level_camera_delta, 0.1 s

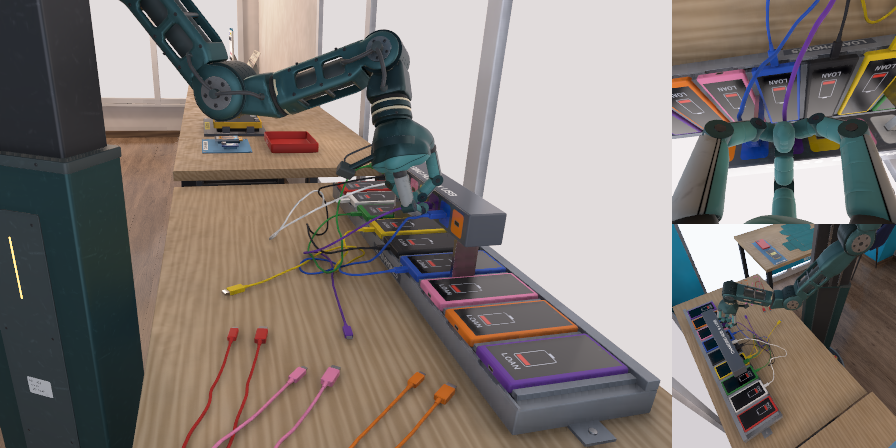R 156 266 773, 45 88 14, 32 -30 90, 17, tips 0 -11 137, 15 9 139, 19 -11 116. Base. Camera 412, 2 36 93, 100 -4 0

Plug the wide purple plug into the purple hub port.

R510497503500500498503t500524477i466481463m500500500 B500500500
